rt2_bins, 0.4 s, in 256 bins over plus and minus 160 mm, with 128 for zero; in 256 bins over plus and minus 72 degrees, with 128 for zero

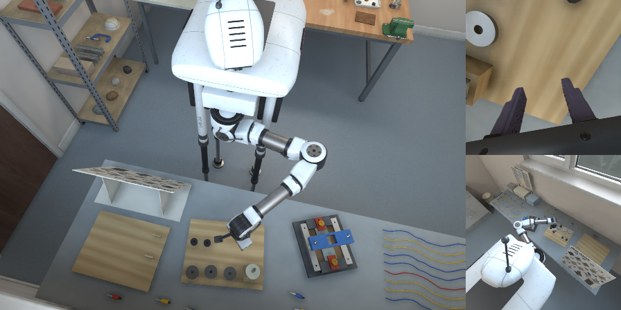R 625 139 105, 0 0 -100, -70 -71 0, 48. Base. Camera 888 141 1284, -48 -8 -87, -22 98 3

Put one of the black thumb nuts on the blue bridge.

0 145 53 113 128 128 137 144 128 128 128
